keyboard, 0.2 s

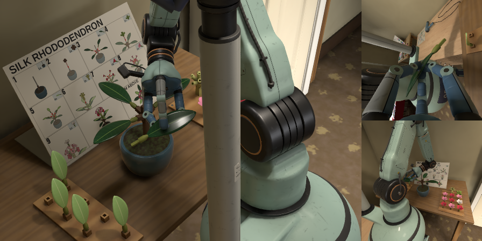R -34 747 827, 6 34 -94, 7 94 34, 0, tips 0 -9 146, 4 6 143, -6 4 145. Base. Camera 1016, 0 66 75, 100 0 0

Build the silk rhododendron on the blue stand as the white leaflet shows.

> d14 f11 w11 k3 e13 j2 z23 thumb 1 0 -1
